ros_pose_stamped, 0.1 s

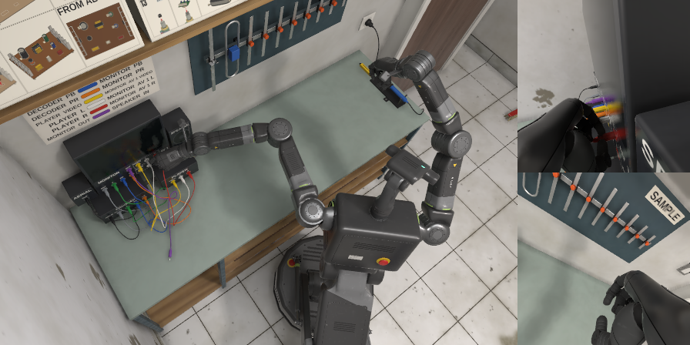R 498 57 530, 0 0 -100, 87 50 0, 8, tips 18 31 106, 18 64 108, 7 43 74, -10 40 66, -22 39 60. L 261 841 185, 19 53 -83, 70 -66 -26, 0, tips 15 -37 105, 18 -58 108, 7 -45 62, -10 -43 56, -22 -42 51. Base. Camera -451 436 1604, 45 -1 -89, 11 -99 6
right_pose: {position: {x: 0.4982, y: 0.0574, z: 0.5295}, orientation: {x: 0.501, y: 0.866, z: 0.000, w: 0.001}}
right_gripper: {position: 0.0080}
right_thumb: {thumb_x: 0.0175, thumb_y: 0.0306, thumb_z: 0.1062}
right_index: {index_x: 0.0180, index_y: 0.0638, index_z: 0.1080}
right_middle: {middle_x: 0.0066, middle_y: 0.0433, middle_z: 0.0743}
right_ring: {ring_x: -0.0099, ring_y: 0.0401, ring_z: 0.0664}
right_little: {little_x: -0.0216, little_y: 0.0390, little_z: 0.0599}
left_pose: {position: {x: 0.2610, y: 0.8406, z: 0.1846}, orientation: {x: -0.890, y: -0.348, z: -0.191, w: 0.223}}
left_gripper: {position: 0.0000}
left_thumb: {thumb_x: 0.0146, thumb_y: -0.0374, thumb_z: 0.1053}
left_index: {index_x: 0.0183, index_y: -0.0578, index_z: 0.1083}
left_middle: {middle_x: 0.0066, middle_y: -0.0452, middle_z: 0.0625}
left_ring: {ring_x: -0.0099, ring_y: -0.0431, ring_z: 0.0560}
left_little: {little_x: -0.0219, little_y: -0.0421, little_z: 0.0513}
base: {forward: 0.0000, left: 0.0000, turn_left: 0.000}

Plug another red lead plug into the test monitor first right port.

right_pose: {position: {x: 0.4993, y: 0.0581, z: 0.5291}, orientation: {x: 0.501, y: 0.866, z: 0.000, w: 0.000}}
right_gripper: {position: 0.0084}
right_thumb: {thumb_x: 0.0176, thumb_y: 0.0309, thumb_z: 0.1059}
right_index: {index_x: 0.0181, index_y: 0.0639, index_z: 0.1081}
right_middle: {middle_x: 0.0066, middle_y: 0.0433, middle_z: 0.0745}
right_ring: {ring_x: -0.0099, ring_y: 0.0402, ring_z: 0.0665}
right_little: {little_x: -0.0213, little_y: 0.0391, little_z: 0.0595}
left_pose: {position: {x: 0.2644, y: 0.8419, z: 0.1840}, orientation: {x: -0.891, y: -0.348, z: -0.191, w: 0.222}}
left_thumb: {thumb_x: 0.0200, thumb_y: -0.0563, thumb_z: 0.0934}
left_index: {index_x: 0.0226, index_y: -0.0381, index_z: 0.0947}
left_middle: {middle_x: 0.0066, middle_y: -0.0452, middle_z: 0.0624}
left_ring: {ring_x: -0.0100, ring_y: -0.0433, ring_z: 0.0558}
left_little: {little_x: -0.0219, little_y: -0.0420, little_z: 0.0515}
base: {forward: 0.0001, left: 0.0000, turn_left: 0.000}
